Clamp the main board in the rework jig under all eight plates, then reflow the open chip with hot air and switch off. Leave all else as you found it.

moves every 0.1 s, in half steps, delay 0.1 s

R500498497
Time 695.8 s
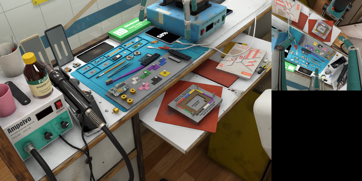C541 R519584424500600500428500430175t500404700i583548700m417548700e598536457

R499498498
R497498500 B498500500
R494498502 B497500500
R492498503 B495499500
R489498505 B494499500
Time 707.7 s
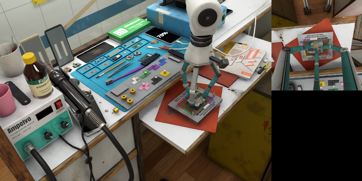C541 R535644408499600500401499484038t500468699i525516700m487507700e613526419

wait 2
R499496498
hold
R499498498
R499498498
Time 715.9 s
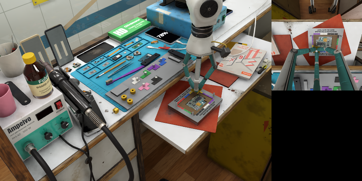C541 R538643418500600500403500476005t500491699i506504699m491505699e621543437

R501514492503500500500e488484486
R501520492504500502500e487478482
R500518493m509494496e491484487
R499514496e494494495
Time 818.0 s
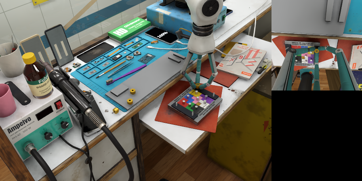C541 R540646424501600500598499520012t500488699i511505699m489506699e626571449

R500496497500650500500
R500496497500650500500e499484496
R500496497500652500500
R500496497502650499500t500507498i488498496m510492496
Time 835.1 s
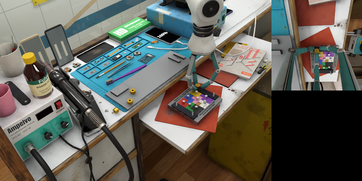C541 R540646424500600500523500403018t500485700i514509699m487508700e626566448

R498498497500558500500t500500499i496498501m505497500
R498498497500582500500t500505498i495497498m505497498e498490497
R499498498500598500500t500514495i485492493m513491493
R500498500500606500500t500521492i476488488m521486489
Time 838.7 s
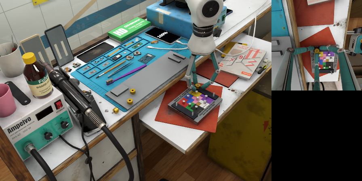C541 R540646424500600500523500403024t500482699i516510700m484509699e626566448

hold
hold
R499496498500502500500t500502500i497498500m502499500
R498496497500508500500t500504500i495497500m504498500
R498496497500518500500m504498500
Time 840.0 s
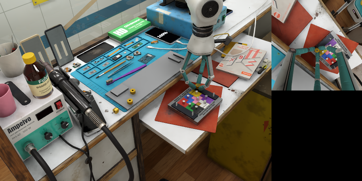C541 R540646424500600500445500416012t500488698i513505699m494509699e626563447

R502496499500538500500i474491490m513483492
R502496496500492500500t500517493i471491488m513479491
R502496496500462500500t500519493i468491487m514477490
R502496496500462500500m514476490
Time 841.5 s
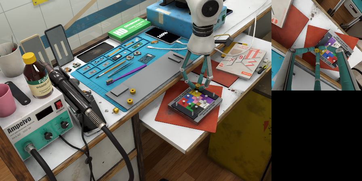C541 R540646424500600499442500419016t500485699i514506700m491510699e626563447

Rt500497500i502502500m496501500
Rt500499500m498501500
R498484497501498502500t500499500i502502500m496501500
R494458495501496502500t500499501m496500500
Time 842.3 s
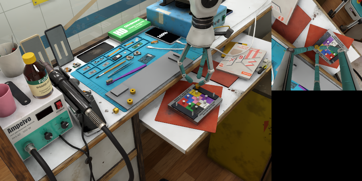C541 R539638423500600500451500413026t500481699i517509699m484510699e625559445

R435434478500382500500
R418454470500374500500
R405476467500370500500
R398488464500370500500e398514470
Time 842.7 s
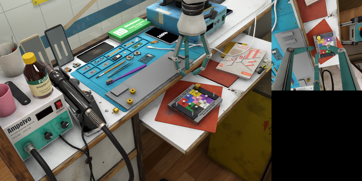C541 R529627420500600500512500401026t500481699i517509699m484510700e616557443

R398494464500370500500e397518465
R397496463501370502500
R398498464501370502500
R398498464501370502500
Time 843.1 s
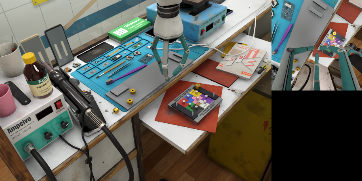C541 R512626415501600499576499435026t500481699i517509699m484510700e598560437

R400500463501370502500
R403500464501374502500
R414506468501386502500
R427514473501404502500
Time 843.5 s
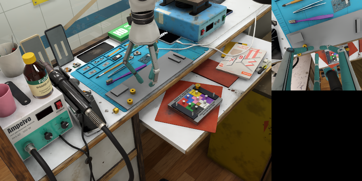C541 R495626410501600500600499504026t500481699i517509699m484510700e582564428

R450518482501430502500
hold
R491504494
hold
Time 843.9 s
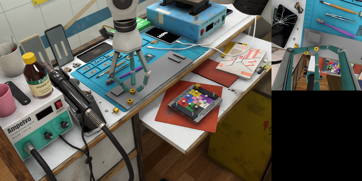C541 R485629406501600500588499547026t500481699i517509699m484510700e573567422

hold
hold
R500508497500500500500
R500518497
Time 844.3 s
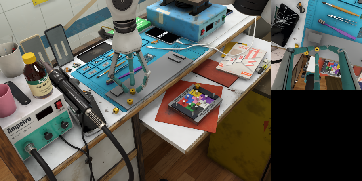C541 R485629406500600500587500549026t500481699i517509699m484510700e573567422

R500520497
R500514497
R500506497
hold
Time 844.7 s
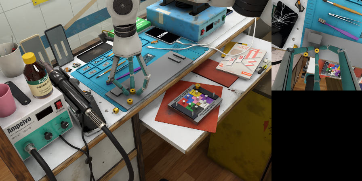C541 R485632406500600500587500549026t500481699i517509699m484510700e573568422

hold
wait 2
Rt500504500i496498500m505497499
hold
Rt500504500i496498500m504497500
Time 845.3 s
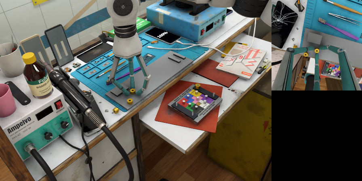C541 R485632406500600500587500549024t500482699i516509699m485509700e573569422

Rt500504500i496498500m503498500
Rt500504500i496498500m504498500
Rt500501500i498500500m502499500
Rt500504498i493497497m507496497
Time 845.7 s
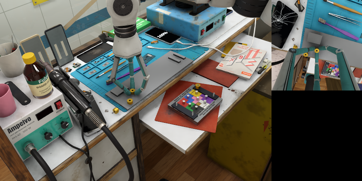C541 R485632406500600500587500549015t500487700i513507700m489507700e573569422

Rt500508497i488493495m512493495
Rt500509497m512493495
hold
R507486495500498500500
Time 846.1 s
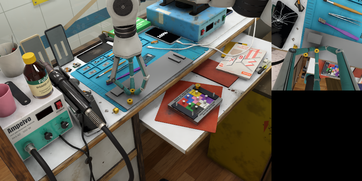C541 R485632406500600500587500549013t500487699i512506699m489506699e573569422

R517464493500496500500
R531452488500480500500
R546458485500456500500e532478521
R558476481500428500500
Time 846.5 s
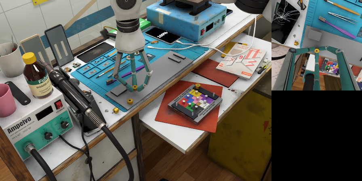C541 R488627405500600500584500554013t500487699i512506699m489506699e575567423

R570490477500408500500
R579494473500394500500
R585496471500386500500
R585498471500384497500
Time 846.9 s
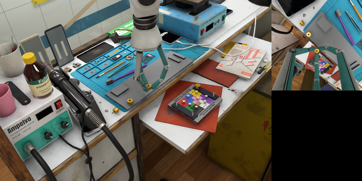C541 R500625402499600500546500589013t500487699i512506699m489506699e583565430

R585500471500382497500
R585500471500382497500e549514534
R585500471499382498500
R584510472499382498500
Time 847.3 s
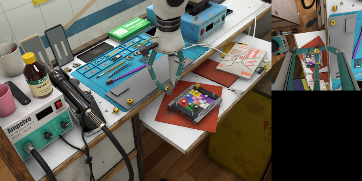C541 R514626397499600501480499598013t500487699i512506699m489506699e592567436

R577524474499382498500
R565542478500384497500
R549556482500388497500e525548524
R535562487500398497500e519548520
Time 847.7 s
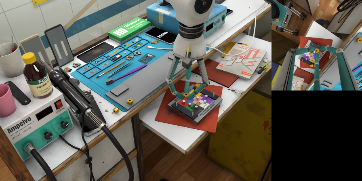C541 R526630394499600500423499564013t500487699i512506699m489506699e599571441

R525562490499414498500e514546517
R517548493500440500500
R508528494500466500500
hold
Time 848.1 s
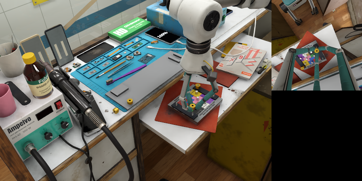C541 R531640392500600500402500522013t500487699i512506699m489506699e601578444

hold
Ri488495495m512492495
R500498497
R500498497500494500500
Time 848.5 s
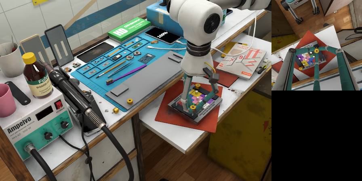C541 R531641392500600500402500519013t500487699i511506699m489506699e602579444

R502502496500462500500
R502506496500428500500i490494496m512494495
R502508496502418499500
R502508496502430499500
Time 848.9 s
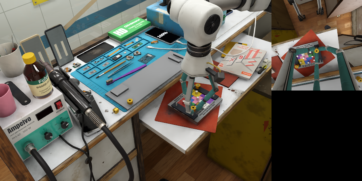C541 R531642392500600500400500495013t500487699i511506699m489506699e602580445

R499510496502456499500
R499512496
R500512497
R500510497500504500500
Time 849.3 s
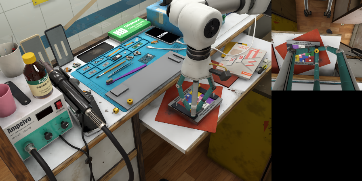C541 R531644392500600500405501470013t500487699i511506699m489506699e601582445

R500506497500534500500e507500503
R500504497500570500500
R499500498500606500500
R499500498500630500500
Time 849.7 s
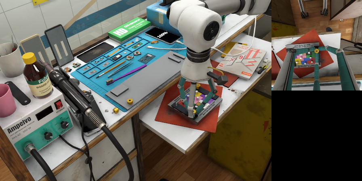C541 R531645392500600500400501492013t500488699i511506699m489506699e601582445

R499498498500640500500e506488501
R500498497501646502500i489496496m512492495
R500496497501646502500
R500498497501646502500
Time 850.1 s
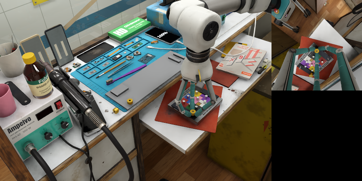C541 R531646392500600500425500566013t500488699i512506699m489507699e601580444

R499498498500646500500e504488499
R499498498500648500500
R499496498500648500500
R499496498500648500500e503484498
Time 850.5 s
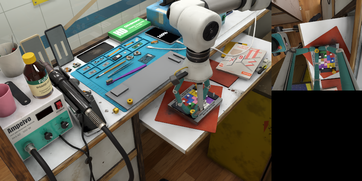C541 R531646392500600500499500600013t500488699i512506699m489507699e602578444

R499496498501646502500
R500498500501646502500
R502498499500646500500
R502498499500648500500e506482498
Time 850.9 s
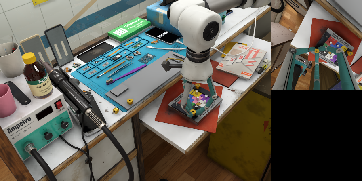C541 R531646392500600500574500567013t500488699i511506699m489507699e603575444

R500496497500648500500t500506498i491497498m510492496
R500496497502648499500t500507498i489497497m511492496
R500496497502646499500t500508497i489496496m512492495
R500498497500646500500e504478495
